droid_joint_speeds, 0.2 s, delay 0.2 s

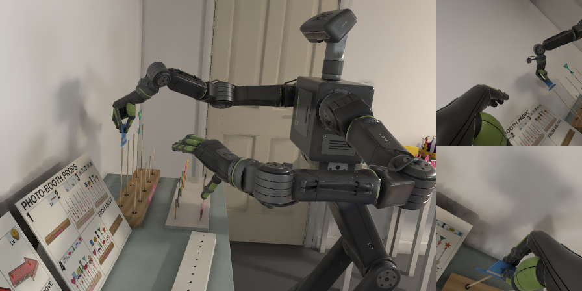R joints 84 2 -63 50 36 -81 52, 694 -37 1087, 4 0 -100, 98 -19 4, 0, tips 14 39 124, 24 49 125, 6 53 126, -10 43 56, -22 42 51. L joints -28 73 31 90 162 -54 -87, 447 423 1106, 55 -56 -62, -43 44 -79, 96, tips 15 12 123, 21 -106 124, 4 -106 125, -13 -107 122, -28 -104 102. Torso joints 470. Base. Camera 452 1234 1371, -6 -97 -24, -100 5 8

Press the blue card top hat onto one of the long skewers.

[-0.03, 0.01, -0.05, 0.09, -0.10, -0.02, 0.10, 1.00, 0.000, 0.000, 0.000, 0.000, 0.000, 0.000, 0.000, 0.000, 0.000, 0.000, 0.000, 0.000, 0.000, 0.000, 0.000, 0.00, 0.00, 0.00, 0.00, 0.00, 0.00, 0.00, 0.00, 0.000, 0.000, 0.000, 0.000, 0.000, 0.000, 0.000, 0.000, 0.000, 0.000, 0.000, 0.000, 0.000, 0.000, 0.000, 0.000, 0.000, 0.000, 0.00]
